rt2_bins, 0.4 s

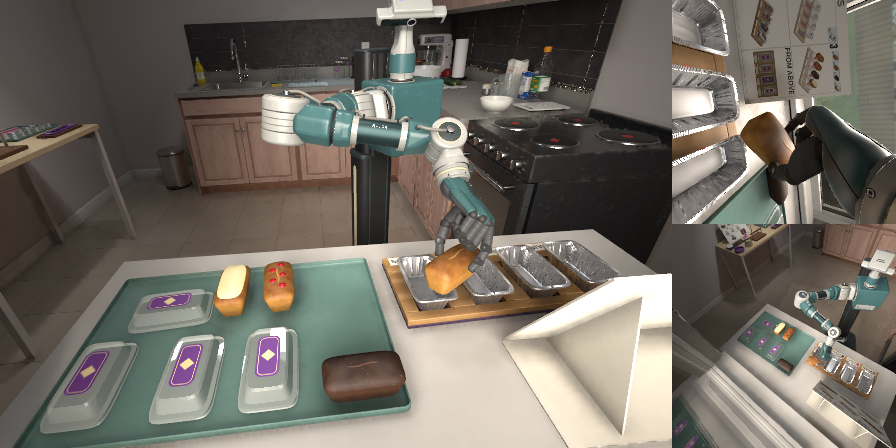R 569 -282 149, 11 -53 -84, 98 21 0, 32, tips 16 17 124, 15 83 125, 6 45 63, -10 43 56, -22 42 51. Base. Camera 922 -718 516, -77 42 -49, 50 87 -4

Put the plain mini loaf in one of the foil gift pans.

0 144 215 128 128 128 191 209 128 128 128 128 128 128 128 128 128 128 128 128 128 128 128 128 128 128
